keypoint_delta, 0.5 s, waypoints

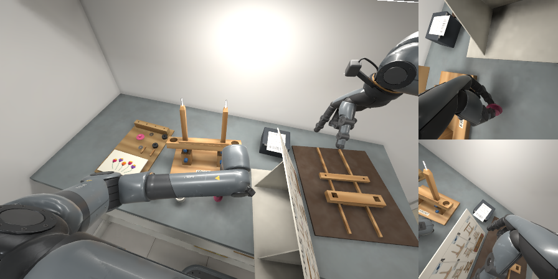R 320 348 318, -21 88 -42, 20 46 87, 70, tips 17 -13 122, 29 103 124, 6 44 75, -13 40 67. L 40 624 283, -52 81 -26, -54 -55 -63, 0, tips 17 -38 124, 25 -58 124, 6 -45 64, -14 -43 56. Base. Head 17 49. Camera 684, 0 75 66, 100 0 0

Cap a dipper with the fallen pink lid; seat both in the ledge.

R500500500501502504499498496t500500500i501502499m500500500r500500499 L471487501553528499558522498t503492498i499507498m500500500r500500500 B500500500
